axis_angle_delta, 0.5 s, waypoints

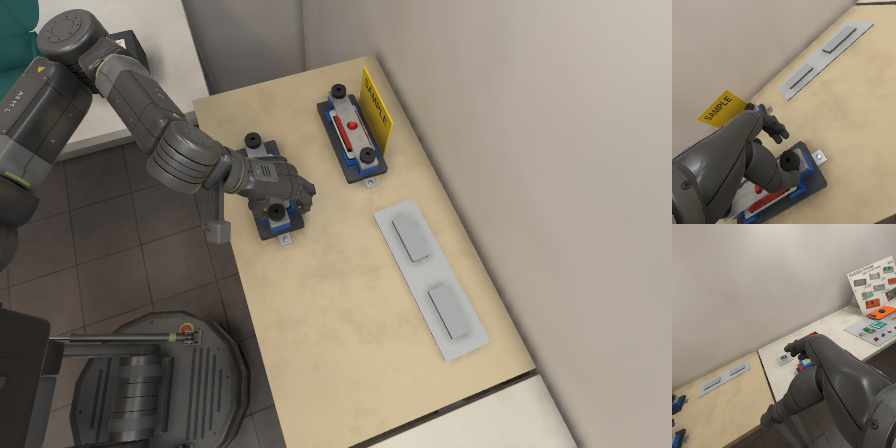R 385 -202 1164, 39 70 -60, 89 -44 7, 96, tips 15 -12 123, 21 106 124, 4 106 125, -13 107 122, -28 104 102. L 463 311 917, 0 0 -100, -97 -23 0, 51, tips 15 -13 124, 23 -79 125, 6 -79 125, -10 -40 66, -22 -40 58. Camera 525 40 1525, 5 37 -93, 100 -6 3

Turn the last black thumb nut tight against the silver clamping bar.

right position: 0.0 0.1 0.0; rotation: -0.76 -0.61 0.23 0.1
left position: 3.3 1.3 0.0; rotation: 0.32 -0.78 0.53 0.1; gripper: 4.7; thumb: 0.0 -0.5 0.0; index: 0.0 -0.1 0.0; middle: 0.0 0.0 0.0; ring: 0.0 0.0 0.0; little: 0.1 0.1 0.1
